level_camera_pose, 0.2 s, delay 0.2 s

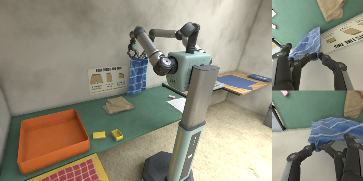R 149 348 1712, -11 98 17, -85 0 -53, 2, tips 0 -13 143, 23 78 145, 0 7 143, -23 83 144. L -25 329 1603, -1 97 23, -100 -1 1, 0, tips 0 10 144, 23 -77 146, 0 -7 145, -23 -77 145. Base. Camera 830, 3 42 91, 100 -7 0
R537587678489598517415500447002t500500500i500500500m500500500r500500500 L494582651499597523400499501000t500500500i500500500m500500500r500500500 B500500500

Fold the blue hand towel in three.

R538593676491599513415499447000t500519490m500475485r500505496 L495589649500599517400499506000t500491496m500512494
